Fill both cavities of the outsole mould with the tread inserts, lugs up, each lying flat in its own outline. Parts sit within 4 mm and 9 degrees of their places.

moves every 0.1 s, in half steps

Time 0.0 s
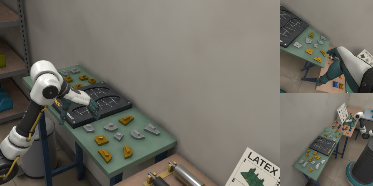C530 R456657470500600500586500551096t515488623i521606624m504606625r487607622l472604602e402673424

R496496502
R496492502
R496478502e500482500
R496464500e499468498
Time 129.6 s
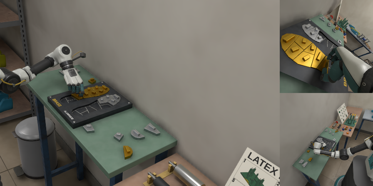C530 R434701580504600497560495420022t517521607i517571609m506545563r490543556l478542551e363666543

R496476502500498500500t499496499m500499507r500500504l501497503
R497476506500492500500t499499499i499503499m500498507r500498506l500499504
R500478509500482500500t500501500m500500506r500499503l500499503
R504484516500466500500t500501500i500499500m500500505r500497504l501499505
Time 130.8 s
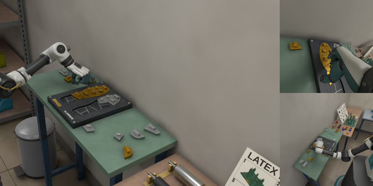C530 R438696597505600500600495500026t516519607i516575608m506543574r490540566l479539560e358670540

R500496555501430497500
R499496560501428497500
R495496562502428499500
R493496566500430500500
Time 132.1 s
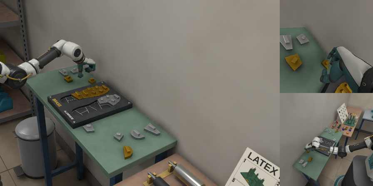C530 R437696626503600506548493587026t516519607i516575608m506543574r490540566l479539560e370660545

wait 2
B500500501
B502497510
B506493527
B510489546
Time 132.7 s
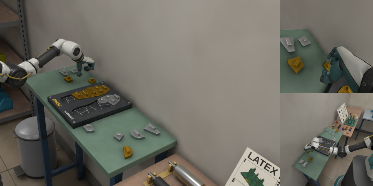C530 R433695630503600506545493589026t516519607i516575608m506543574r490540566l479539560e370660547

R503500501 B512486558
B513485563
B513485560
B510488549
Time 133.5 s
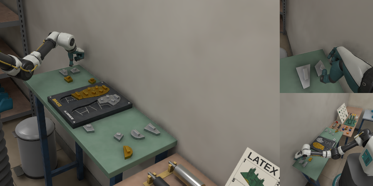C530 R415696660502600506524493597026t516519607i516575608m506543574r490540566l479539560e371661564

hold
hold
hold
hold
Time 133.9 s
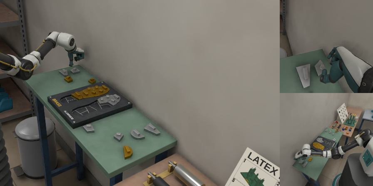C530 R415696660502600507524493597026t516519607i516575608m506543574r490540566l479539560e371660564

hold
hold
hold
hold
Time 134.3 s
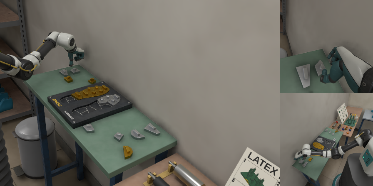C530 R415696660502600507524493597026t516519607i516575608m506543574r490540566l479539560e371660564

R503510496
R508524493
R507526492500502500500
R502514495
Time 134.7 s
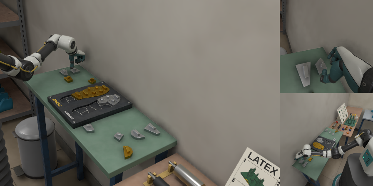C530 R416700659501600506524493597026t516519607i516575608m506543574r490540566l479539560e372661563

R496506497
hold
hold
hold
hold
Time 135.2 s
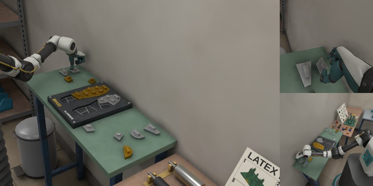C530 R416701659502600507525493597026t516519607i516575608m506543574r490540566l479539560e372661563

R496498502t501505500i501495500
R496502505
R495506503502498499500t500504500i500495500
R496508500i500495500
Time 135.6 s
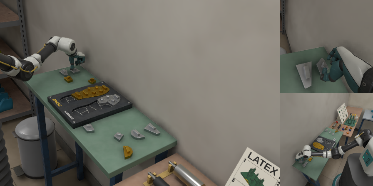C530 R416702659502600507525493597019t517523607i517570608m506543574r490540566l479539560e372661563

R496514497i501495500
R497516499t501502500i501495500
R497514499t501503500i501495500
Rt500504500i500495500
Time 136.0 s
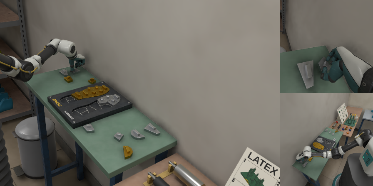C530 R416706659502600507524493597013t517526607i518563608m506543574r490540566l479539560e372661563

Rt500504500i500495500
Rt500504500i500495500
Rt501504500i501495500
Rt500501498i500498498
Rt500504497i501495496m500500497r500500497l500500498
R497492499t500507496i501493495l501500497
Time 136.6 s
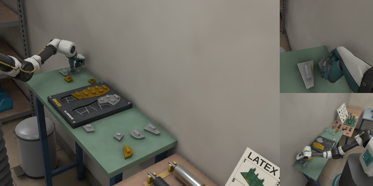C530 R416706659502600507524493597008t517529606i518560608m506543573r490540565l479539559e372661563

R497480499m500500497r500500497
R497466499t501507497i502490496m500500497r500500497l501501497
R496454497m500500497r500500497
R501450490500504500500m500500497r500500497l500500498
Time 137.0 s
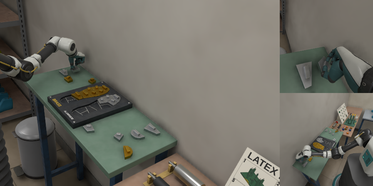C530 R416701659502600507524492597007t518530607i518560608m506543569r490540561l479540555e372661563

R507456480498510501500t500507496m500500497r500500497l500500498
R521470459498522501500
R535484435500534500500m500500497r500501498l500501498
R546492413500544500500
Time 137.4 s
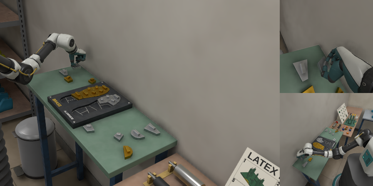C530 R420695652502600507537493593007t518530607i519560609m506543566r491541558l479540553e372665559

R554494399500550500500
R559492392498556501500t499507496m500501498r499501498l500501499
R560492389497558499500
R559486392497558499500
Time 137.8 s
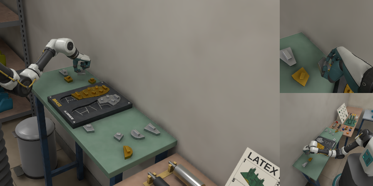C530 R431694632504600505568493573007t518530607i519560609m506544563r490542556l478541552e373674547

R559484392500558500500
R561484391500558500500
R560488389500558500500
R560492389498558501500
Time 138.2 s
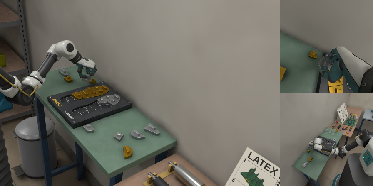C530 R442692613505600504588493546007t518531607i519560609m506544563r490542556l478541551e379678536

R558494390498558501500
R558496390497558499500
R559496392497558499500
R559496392498558501500
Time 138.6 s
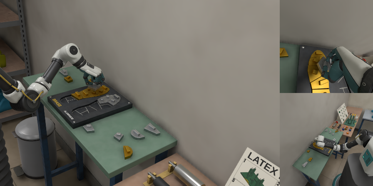C530 R454692591506600502599494509007t518531607i519560609m506544563r490542556l478541551e389679525

R559496392500558500500
R555498397500556500500
R548502405500550500500
R540506423498542501500
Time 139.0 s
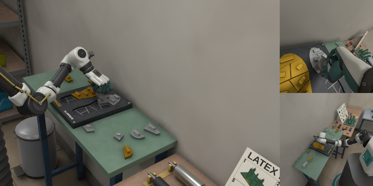C530 R466693571506600500595494471007t518531607i519560609m506544563r490542556l478541551e400675513

R527510446498530501500
R515512469500518500500
R504512486
R499510498
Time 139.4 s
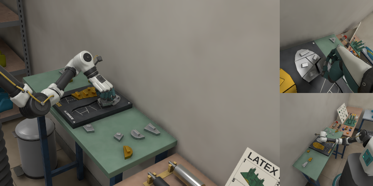C530 R471695561505600499588495453007t518531607i519560609m506544563r490542556l478541551e404673508

R496504502
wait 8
R498496501
hold
hold
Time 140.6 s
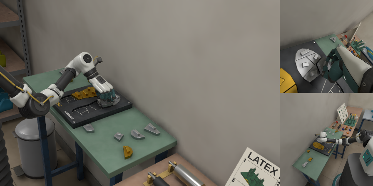C530 R471697561505600499588495453007t518531607i519560609m506544563r490542556l478541551e403673509

hold
R496500502488502495500
R495504503478502494500
R494508506481502494500
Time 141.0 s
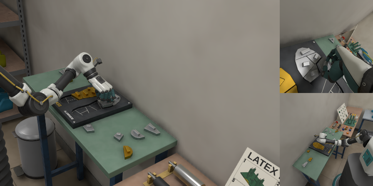C530 R471698561508599490588488453007t518531607i519560609m506544563r490542556l478541551e401674513

R496506505
R496504502
R496500502
R498500501507500505500
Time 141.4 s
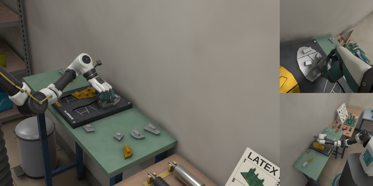C530 R471699562508599488587487453007t517531607i519560609m506544563r490542556l478541551e399675515

R499502498516500507500
R502502495516500509500
R503504496514500508500
R504500498
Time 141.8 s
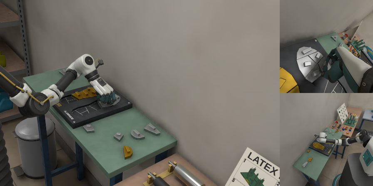C530 R471701561502600498588497452007t517531607i519560609m506544563r490542556l478541551e402674511

R502500499504500503500
hold
R497498499
hold
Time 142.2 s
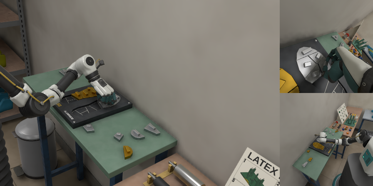C530 R472701561502600499588498452007t517531607i519560609m506544563r490542556l478541551e403673510

hold
R498496501
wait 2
Rt501503498i501495497r500501500
R497494499t501500500i500499500r500500499
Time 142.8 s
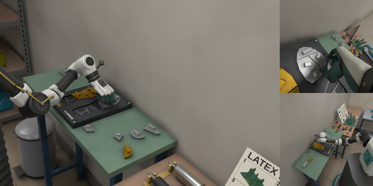C530 R472701561502600499588498452007t517531607i519560609m506544563r490542556l478541551e403673510

R497492499t500498500i500502500r500499500
R497490499t499495501i499504500r500499500
R496484500t499490499i499512499m500499503r500499502l500499502
R497478499t498486500i498517499m500499506r500499504l500499504
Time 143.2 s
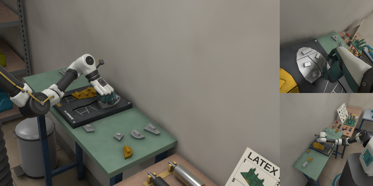C530 R472700561502600499588498452015t517525608i518566609m506544563r490541557l478541552e403673510

R508476493502502499500t498491500i498512499m500500506r500499507l500499503
R524478482505504497500t499496499m500500506l501499505
R550484466511508492500m500500505r500500504
R571490450516512487500m500500504r500500502l501499504
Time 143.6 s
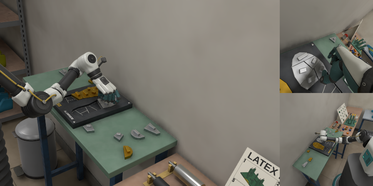C530 R475696559503600501587498451030t516516607i516578608m506544571r490540563l479540557e408670505

R589494438519516485500r500500502l500500502
R598494430521516484500
R604494427522518481500m500500501
R604496427522518481500
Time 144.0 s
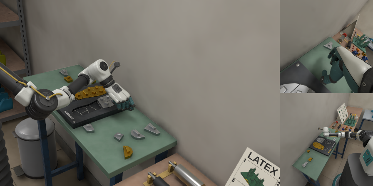C530 R496696546516598515580496440030t516516607i516578608m506544574r490540566l479539559e417658490

R603496430519518480500
R603496430518518479500
R594504435516516480500
R583510443515514482500
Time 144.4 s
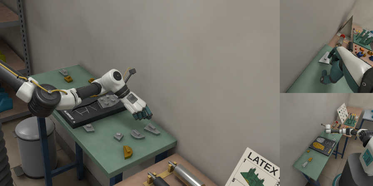C530 R517696532530592524572495430030t516516607i516578608m506544574r490540566l479539559e422650485

R561516457510510485500
R539518472508508489500
R516518487
R503512496
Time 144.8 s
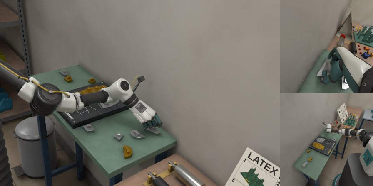C530 R527699526538588528567494426030t516516607i516578608m506544574r490540566l479539559e421652489

R496506500
hold
hold
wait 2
R496504500t501505500i501496500
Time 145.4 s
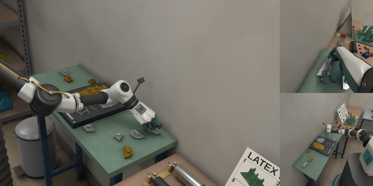C530 R528701526538588528567494426030t516516607i516578608m506544574r490540566l479539559e421653490

R496512500
R496518500i501495500
R496518502t500503500i500495500
R496512500i500495500
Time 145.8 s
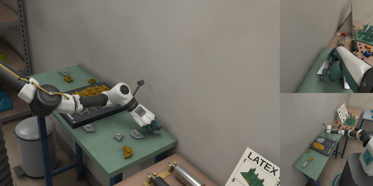C530 R528705526538588528567494426022t517521607i517572608m506544574r490540566l479539559e420655492

Ri500495500
R497496499t501501500i501495500
Rt500500499i500497499
Rt500504498i501495497m500500498r500501498l500500498
Rt500508497i501493496m500500497r500500497
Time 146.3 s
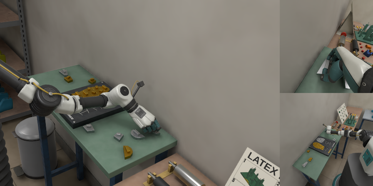C530 R528706526538588528567494426019t517522606i517568608m506544574r490540565l478539559e420656493

Ri501493497m500500497r500500497l501500497
R496490500t500508498i501490497m500500497r500500497
R496480500m500500497r500500497l501501498
R497466499m500500497r500500497l501501498
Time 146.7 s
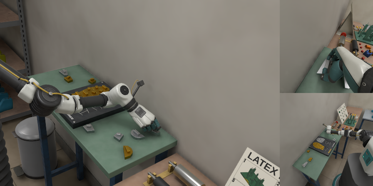C530 R527704526538588528567494426018t517523607i517568608m506544569r490540561l479540555e420655492

R497452499m500500497r500500497l500500498
R490450503i502491496m500500497l500500498
R478458510t501509496m500500497r500501497l500500498
R454472521
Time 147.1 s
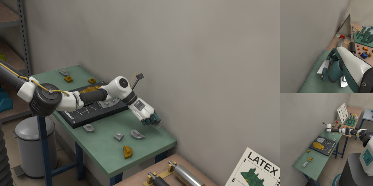C530 R525696527539588528567494426018t517523607i518568608m506544565r490541558l479540553e422651487

R431482533500502500500m500501497l500501498
R411490546500504500500
R398494556500506500500t500508496r499501499
R391494560501506502500
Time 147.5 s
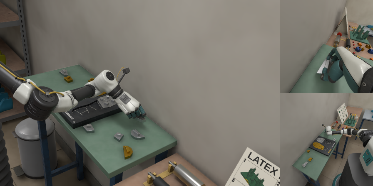C530 R511695535540588527565493425018t517523607i518568608m506545563r490541556l478541551e420651481

R388488562
R385486561501504502500r500502500l500501500
R385484561500506500500
R386488563500506500500
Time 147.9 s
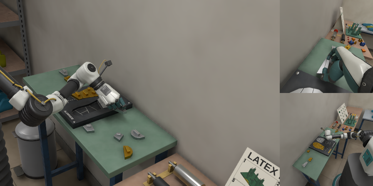C530 R489693546540588526563494422018t517523607i518568608m506545563r490543556l478542551e413661484

R387492564501506502500
R392498561501504502500
R401504557502504499500
R419508544
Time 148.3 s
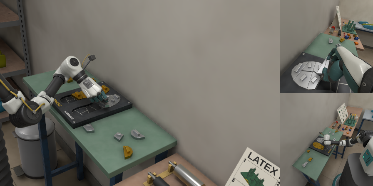C530 R466693559541588525560495420018t517523607i518568608m506545563r490543556l478542551e397677499

R442512532500502500500
R467512518
R485514506
R496510500
